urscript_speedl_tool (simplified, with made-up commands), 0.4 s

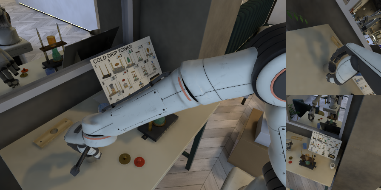R -204 633 413, 12 97 19, -86 0 50, 61, tips 21 25 177, 34 107 178, 9 107 178, -14 57 93, -30 56 84. Base. Camera 689, 1 64 77, 100 -2 0

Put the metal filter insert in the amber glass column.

speedl(in_tool([0.001, 0.000, 0.004, 0.00, 0.00, 0.00]), a=5)
rq_move(168)
set_thumb([0.002, 0.007, -0.001])
set_index([0.000, -0.010, 0.000])
set_middle([0.000, -0.009, 0.000])
set_ring([0.000, 0.002, 0.003])
set_little([0.000, -0.003, 0.001])
set_base([0.000, 0.000, 0.000])
